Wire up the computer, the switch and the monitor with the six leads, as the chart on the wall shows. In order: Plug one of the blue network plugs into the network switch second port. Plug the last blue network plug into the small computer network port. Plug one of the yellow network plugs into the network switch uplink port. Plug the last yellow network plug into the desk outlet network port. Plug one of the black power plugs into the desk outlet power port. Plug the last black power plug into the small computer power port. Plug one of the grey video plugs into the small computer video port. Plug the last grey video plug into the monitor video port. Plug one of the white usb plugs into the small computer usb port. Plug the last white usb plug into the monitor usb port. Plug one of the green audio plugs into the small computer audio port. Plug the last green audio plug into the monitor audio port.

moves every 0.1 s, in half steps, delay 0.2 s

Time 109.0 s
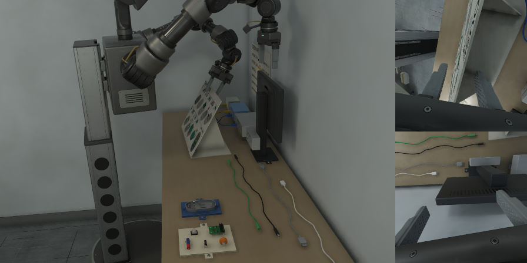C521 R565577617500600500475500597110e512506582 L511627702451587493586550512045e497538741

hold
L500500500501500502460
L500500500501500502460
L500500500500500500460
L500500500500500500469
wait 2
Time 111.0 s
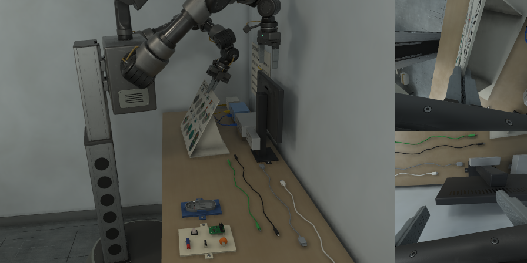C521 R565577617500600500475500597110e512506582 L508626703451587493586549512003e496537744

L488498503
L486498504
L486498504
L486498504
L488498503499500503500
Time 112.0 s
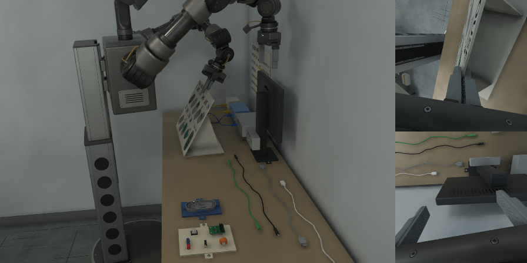C521 R565577617500600500475500597110e512506582 L502626705451587493586550512003e494537749

hold
L497500499500500500527
hold
hold
hold
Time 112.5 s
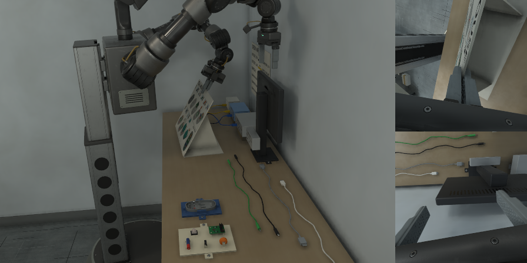C521 R565577617500600500475500597110e512506582 L502627705450587493586550512003e494538750

hold
hold
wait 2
L508486502
L517470504
L527452505
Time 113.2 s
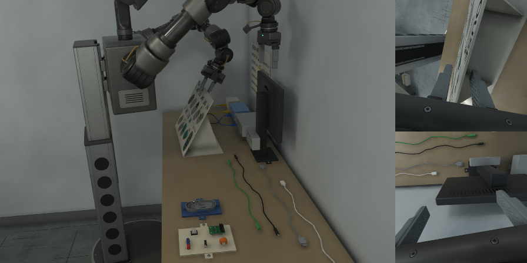C521 R565577617500600500475500597110e512506582 L501627705450586493586550512030e494538750

L531446504
L528450503e491458468
L520464502e491462470
L511480503
hold
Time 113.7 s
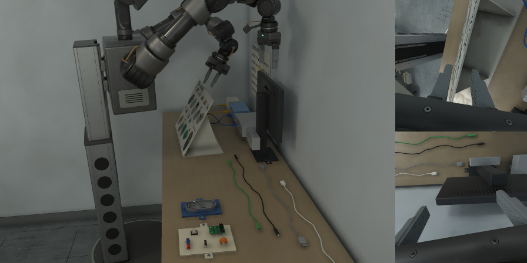C521 R565577617500600500475500597110e512506582 L508616706450586493586550512030e492530745

hold
L500500500
hold
L506500501501500494500
L519502504502500485500
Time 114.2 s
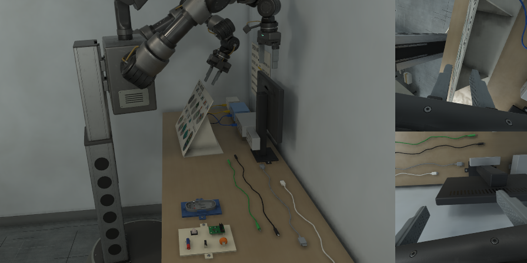C521 R565577617500600500475500597110e512506582 L509614707450586493586550512030e491527742

L530502507504500476497
L534502509505500473500
L528500506503500479500
hold
L506500501500500496500
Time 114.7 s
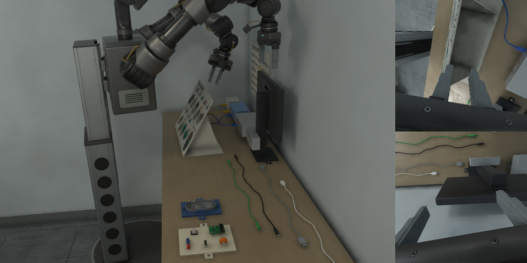C521 R565577617500600500475500597110e512506582 L515614708464593495592536513027e490526745

hold
hold
hold
hold
B500500499
B498500492
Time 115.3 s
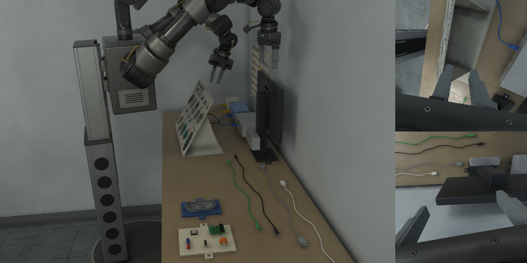C521 R565577617500600500475500597110e512506582 L516614708467594495593533513027e489526746

B495500480
R498498497 L498498497 B491500464
R496498493 B487501449
R496498490 L497498492 B484501436
L498498494 B481501427
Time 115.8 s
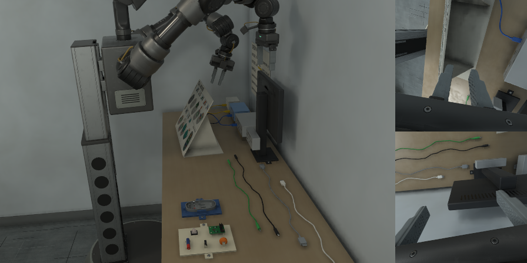C521 R562577610500600499479501598110e507506577 L517615703467594496594533508027e492526742

B480502422
R498500501 B479502418
B480502420
R498500501 L500500500 B481502424
B483502431
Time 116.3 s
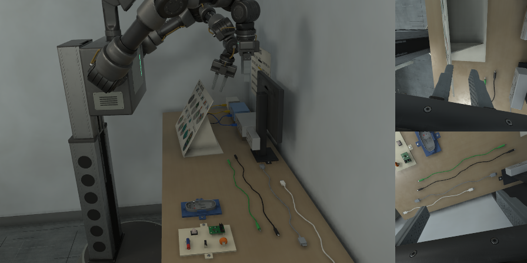C521 R535577568500600500506500600110e477506554 L516614670467594506593533483027e502526718

B485501443
L500500504 B488501456
R502498506 B492501471
R504498507 B496501487
R506500506 L503502505
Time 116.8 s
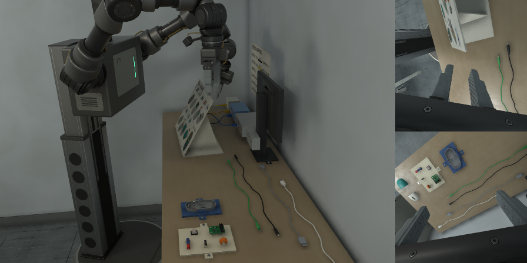C521 R507577543500600500527500596110e445506540 L510614646469594513587533464027e507526694

hold
hold
hold
hold
hold
